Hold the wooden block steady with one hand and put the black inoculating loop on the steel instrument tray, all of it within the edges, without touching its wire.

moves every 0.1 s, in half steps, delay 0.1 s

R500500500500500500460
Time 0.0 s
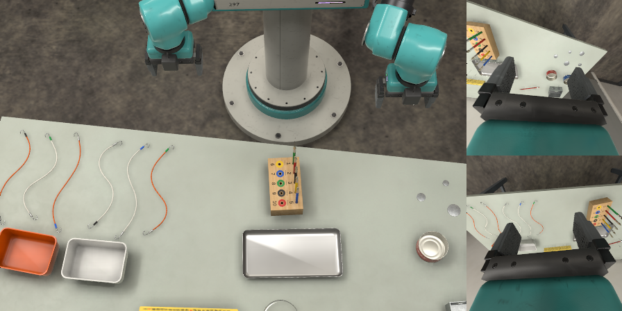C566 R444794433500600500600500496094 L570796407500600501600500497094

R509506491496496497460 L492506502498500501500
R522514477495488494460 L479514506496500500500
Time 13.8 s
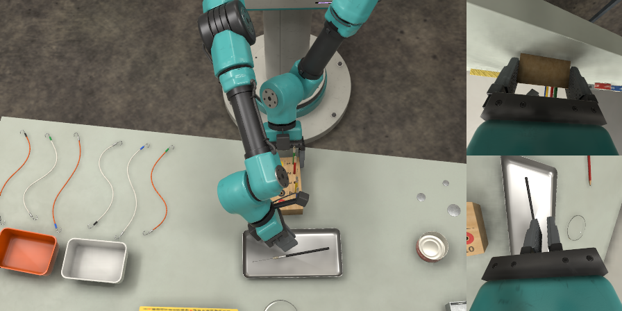C566 R504840341553575461516446417014 L505860398502579438600500503080

R500482500
R500498500
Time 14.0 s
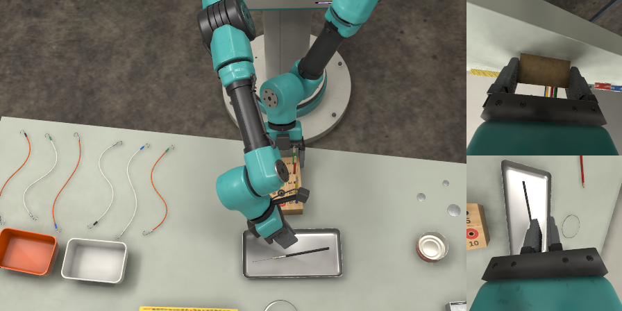C566 R504836341553575461516446417014 L505860398502579438600500503080

hold
hold
R500498500500500500540 L500500500500500500514
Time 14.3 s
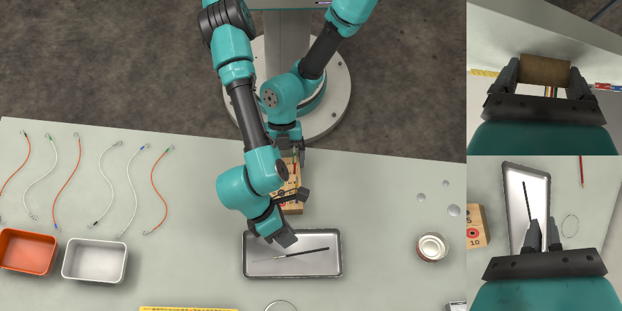C566 R504836341553575461516446417014 L505860398502579438600500503080

R500494500500500500540
R500492500500500500540
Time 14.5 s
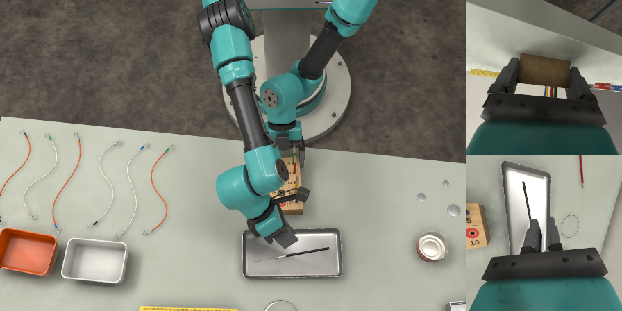C566 R504836341553575461516446417019 L505860398502579438600500503088

R500494500500500500540 L502498504
R500494500500500500540 L501482515
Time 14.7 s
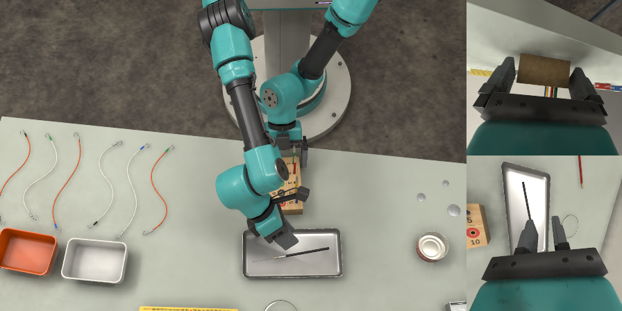C566 R504835341553575461516446417032 L505860398502579438600500503094

R500494500500500500540 L499462530
R500494500500500500540 L498444544
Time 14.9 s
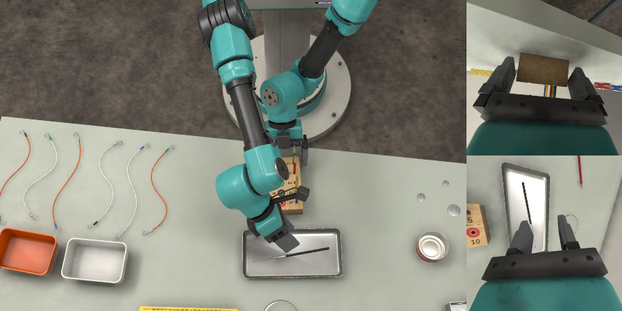C566 R504835341553575461516446417055 L505857400502579438600500503094

R500496500500500500535 L499434550
R500496500 L498442544
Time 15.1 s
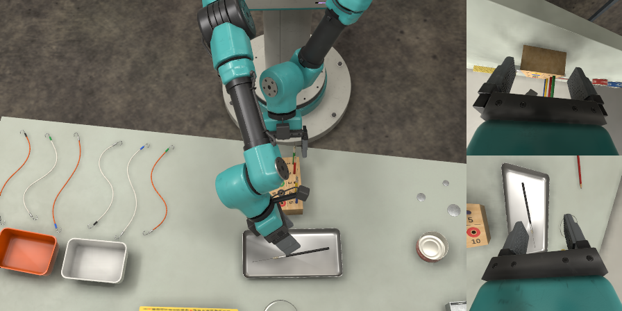C566 R504834341553575461516446417068 L505852404502579438600500503094

L498458532
L499480516
